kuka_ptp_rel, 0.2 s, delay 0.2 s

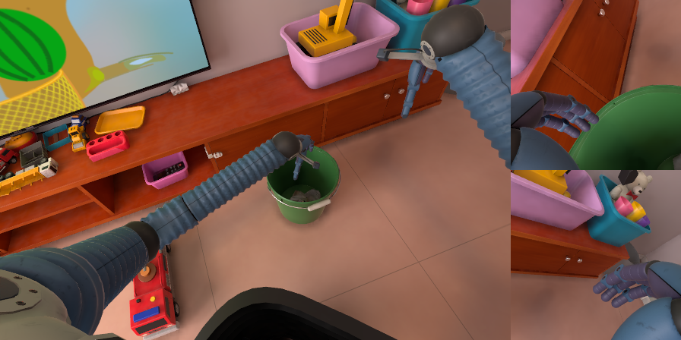R joints 66 18 -47 101 22 -97 49, 820 -12 662, 0 0 -100, 100 0 0, 116, tips 15 -27 139, 23 111 142, 6 111 142, -11 112 137. L joints 33 30 -33 94 13 -60 35, 772 246 322, 4 0 -100, -100 1 -4, 116, tips 15 27 139, 23 -111 142, 6 -111 142, -11 -111 137. Torso joints 145. Camera 184 40 1160, 48 34 -81, 44 -89 -12

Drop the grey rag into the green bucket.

L: PTP_REL {A1 0.19, A2 0.89, A3 0.74, A4 3.49, A5 0.91, A6 -3.24, A7 0.07}
